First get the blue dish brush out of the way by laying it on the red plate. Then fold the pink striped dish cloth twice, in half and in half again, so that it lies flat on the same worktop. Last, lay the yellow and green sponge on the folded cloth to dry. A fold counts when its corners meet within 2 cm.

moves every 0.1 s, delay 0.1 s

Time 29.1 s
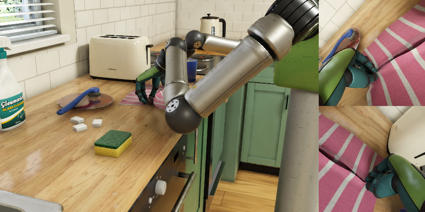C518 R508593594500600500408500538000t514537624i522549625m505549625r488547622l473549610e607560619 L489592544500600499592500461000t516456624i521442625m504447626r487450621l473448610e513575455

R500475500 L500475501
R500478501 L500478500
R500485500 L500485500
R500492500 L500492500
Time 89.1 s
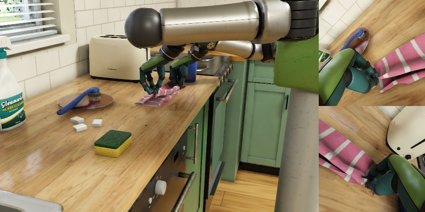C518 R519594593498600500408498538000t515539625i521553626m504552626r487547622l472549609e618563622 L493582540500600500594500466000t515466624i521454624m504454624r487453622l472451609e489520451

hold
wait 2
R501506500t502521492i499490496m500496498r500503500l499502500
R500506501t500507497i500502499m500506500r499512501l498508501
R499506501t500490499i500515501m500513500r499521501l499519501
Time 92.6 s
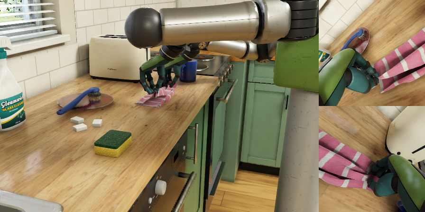C518 R511594596498600500408498538000t516546620i521560624m504559623r487560621l473562609e612562620 L493582540500600500594500466000t515466624i521454624m504454624r487453622l472451609e489520451

R498502501
Ri499494498
Rr500499500
hold
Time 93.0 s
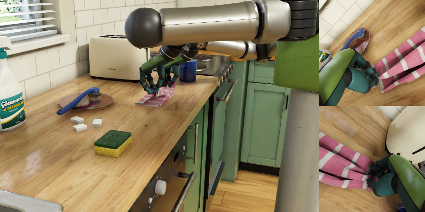C518 R511594597498600500408498538000t516546620i521561624m504559623r487558621l473561609e612562620 L493582540500600500594500466000t515466624i521454624m504454624r487453622l472451609e489520451

Rt501508497
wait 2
R501498500 L500498500
R502494500m500498500 L500497500
R503485499500500499500l500499500 L499494500e500494500
R503478498i500493498 L499491500e500492499
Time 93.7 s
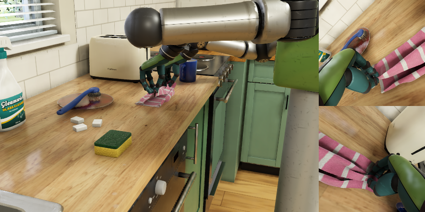C518 R511591596499600500408499538000t516547620i521561624m504559624r487558621l473560609e612561621 L493580541500600500594500466000t515466624i521454624m504454624r487453622l472451609e489519451

R504473498500500499500 L500488501
R504472499t501508497r500499500 L499486501501501500500
R504473499500500499500m500498499 L499488501
R504475498i500492498 L499490500
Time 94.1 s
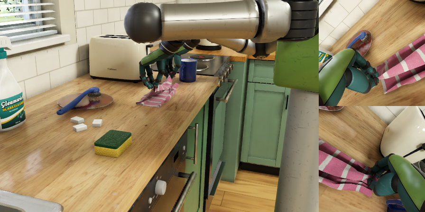C518 R513580596500600500408500538000t516547621i521561624m504558624r487557621l473560609e609557623 L492575541500600500594500465000t515466624i521454624m504454624r487453622l472451609e489517450

R503482498499500499500l500499500 L500493501
R502488499t501509496 L500495501
Rm500497499r500499500
L500499500
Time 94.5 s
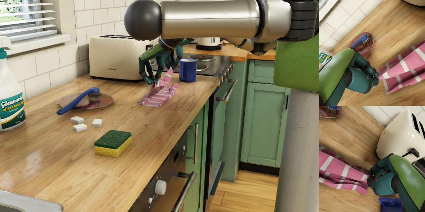C518 R514574595501600499408501538000t516547621i521561625m504558624r487557621l473559609e608555623 L492573541500600500594500465000t515466624i521454624m504454624r487453622l472451609e489516450

hold
hold
R501494500 L500495499
R502488499501500501500 L501489498500501500500
R504478498 L502479498500501501500
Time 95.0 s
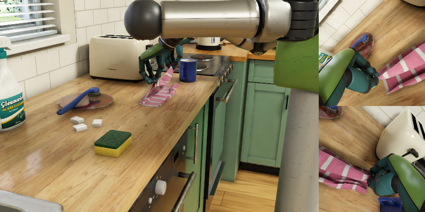C518 R514572595501600500408501538000t516547621i521561625m504557624r487556621l473559609e608554624 L492571541500600500594500465000t515466624i521454624m504454624r487453622l472451609e489515450

R506470497501500502500e496486506 L503470497501501502500e501483496
R508461496501500503500 L503461496501501502500
R510454495501500503500 L504454494501501502500
R510451495501500503500 L504450494501501503500
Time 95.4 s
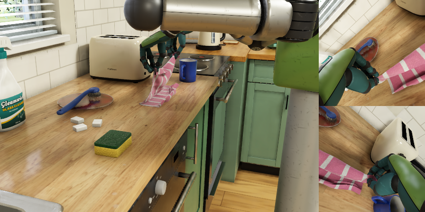C518 R517558594497600501408497539000t516547621i521561625m504557624r487556621l473559609e605547626 L494557539497600502593503463000t515466624i521454624m504454624r487453622l472451609e490507447

R510449495502500503500 L504449494500501503500e504475495
R511453494502500502500 L506454494500501502500e504476496
R513457493501500502500e495470507 L509458494501501502500e505479496
R516467493501500502500e505466512 L513469492501501502500
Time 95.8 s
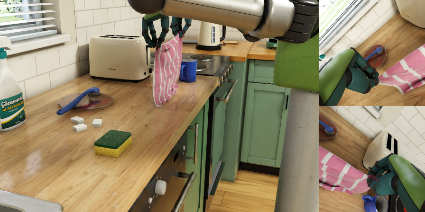C518 R521537591493600504408492538000t516547621i521561625m504557624r487556621l473559609e601536628 L496536536493600503592508462000t515466624i521454624m504454624r487453622l472451609e492497445

R520476493501500502500e513466514 L518477492501501502500
R524484491500500502500e518469513 L523484490500500502500
R528488489500500502500e521470513 L527488489500500502500
R529491489501500502500e520475510 L528491490501500502500e504486502
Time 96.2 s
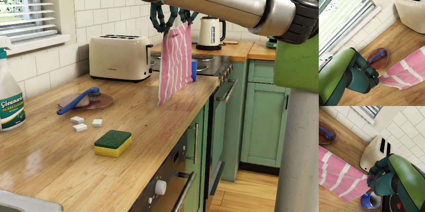C518 R530527587489599505408488538000t516547621i521561625m504557624r487556621l473559609e608522633 L504527532490599504592511462000t515466624i521454624m504454624r487453622l472451609e493492444

R528493489e518479508 L527493490501500502500e507478501
R522495491500499501500e515483505 L521495491e508478500
R514497495e510488503 L514497494e506484499
R506499498500500500500e505494501 L506499498500500500500
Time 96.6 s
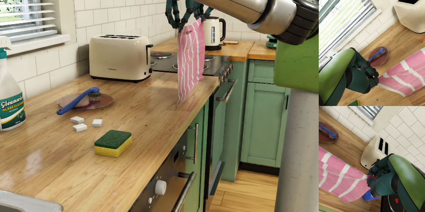C518 R541524583486599506409485537000t516547621i521561625m504557624r487556621l473559609e615514636 L515524528487599505591514462000t515466624i521454624m504454624r487453622l472451609e496484444

hold
R500500500
hold
hold
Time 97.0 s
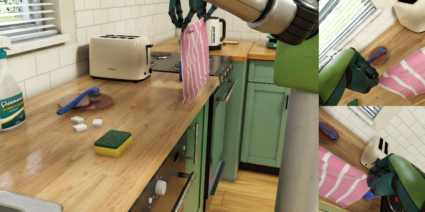C518 R542524583486599506409485538000t516547621i521561625m504557624r487556621l473559609e615514636 L515524528487599505591514462000t515466624i521454624m504454624r487453622l472451609e496483444

hold
hold
hold
hold
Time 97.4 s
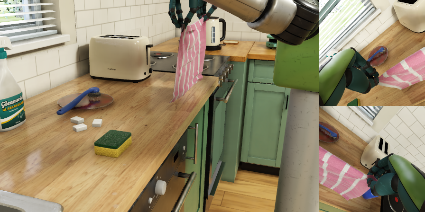C518 R542524583486599506409485538000t516547621i521561625m504557624r487556621l473559609e615514636 L515524528487599505591514462000t515466624i521454624m504454624r487453622l472451609e496483444

hold
hold
hold
hold
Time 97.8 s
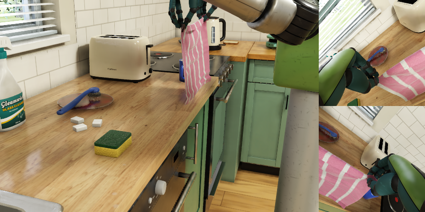C518 R542524583486599506409485538000t516547621i521561625m504557624r487556621l473559609e615514636 L515524528487599505591514462000t515466624i521454624m504454624r487453622l472451609e496483444

hold
hold
hold
hold
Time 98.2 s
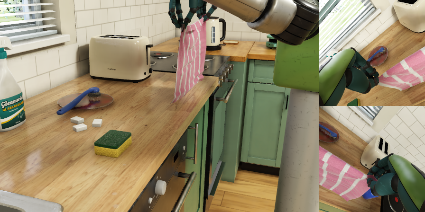C518 R542524583486599506409485538000t516547621i521561625m504557624r487556621l473559609e615514636 L515524528487599505591514462000t515466624i521454624m504454624r487453622l472451609e496483444

hold
hold
hold
hold
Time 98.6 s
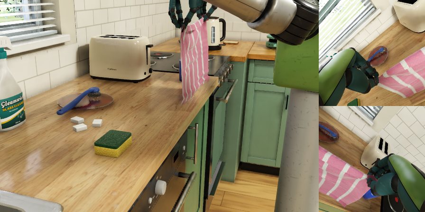C518 R542524583486599506409485538000t516547621i521561625m504557624r487556621l473559609e615514636 L515524528487599505591514462000t515466624i521454624m504454624r487453622l472451609e496483444

hold
hold
hold
hold
